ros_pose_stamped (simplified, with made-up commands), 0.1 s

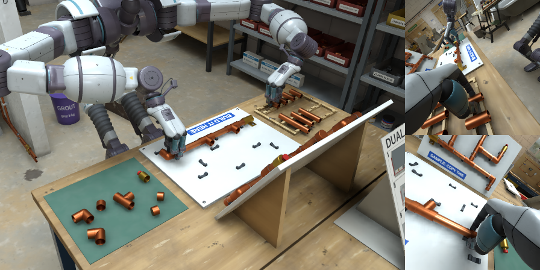R 677 -174 833, 0 1 -100, 100 -8 0, 10, tips 21 36 153, 24 77 155, 9 56 78. L 653 367 831, 0 0 -100, -5 100 0, 5, tips 21 -39 153, 25 -75 154, 9 -54 85. Base. Camera 1481 -783 1607, -61 55 -57, 65 76 4
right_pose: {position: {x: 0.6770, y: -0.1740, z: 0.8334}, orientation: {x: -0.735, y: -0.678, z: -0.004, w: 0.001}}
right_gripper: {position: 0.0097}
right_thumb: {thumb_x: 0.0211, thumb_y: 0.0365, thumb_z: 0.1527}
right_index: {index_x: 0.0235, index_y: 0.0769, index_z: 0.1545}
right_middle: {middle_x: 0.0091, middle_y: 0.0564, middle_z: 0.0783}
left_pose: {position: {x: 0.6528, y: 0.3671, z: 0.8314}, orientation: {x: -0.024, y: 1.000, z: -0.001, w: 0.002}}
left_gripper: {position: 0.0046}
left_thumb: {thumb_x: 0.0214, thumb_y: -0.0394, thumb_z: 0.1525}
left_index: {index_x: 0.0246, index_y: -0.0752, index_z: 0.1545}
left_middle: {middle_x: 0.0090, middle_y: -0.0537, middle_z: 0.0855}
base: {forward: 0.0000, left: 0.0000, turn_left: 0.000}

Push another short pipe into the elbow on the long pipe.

right_pose: {position: {x: 0.6772, y: -0.1735, z: 0.8336}, orientation: {x: -0.735, y: -0.678, z: -0.004, w: 0.001}}
right_gripper: {position: 0.0000}
right_thumb: {thumb_x: 0.0231, thumb_y: 0.0445, thumb_z: 0.1507}
right_index: {index_x: 0.0250, index_y: 0.0688, index_z: 0.1525}
right_middle: {middle_x: 0.0091, middle_y: 0.0564, middle_z: 0.0782}
left_pose: {position: {x: 0.6528, y: 0.3671, z: 0.8374}, orientation: {x: -0.024, y: 1.000, z: -0.001, w: 0.002}}
left_gripper: {position: 0.0000}
left_thumb: {thumb_x: 0.0227, thumb_y: -0.0539, thumb_z: 0.1481}
left_index: {index_x: 0.0269, index_y: -0.0591, index_z: 0.1492}
left_middle: {middle_x: 0.0090, middle_y: -0.0538, middle_z: 0.0827}
base: {forward: 0.0000, left: 0.0002, turn_left: 0.000}
